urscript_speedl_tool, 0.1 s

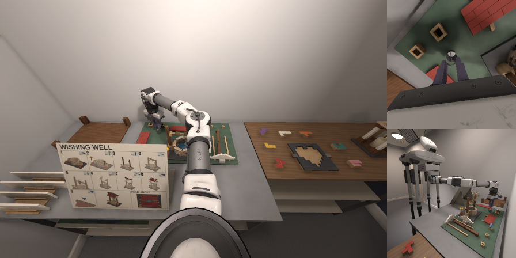R -234 566 610, -1 100 0, 91 0 -42, 21. Base. Camera 642, 0 70 72, 100 0 0

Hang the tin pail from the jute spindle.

speedl(in_tool([0.002, 0.049, -0.190, -0.01, 0.00, 0.13]), a=5)
rq_move(215)
set_base([0.000, 0.000, 0.00])
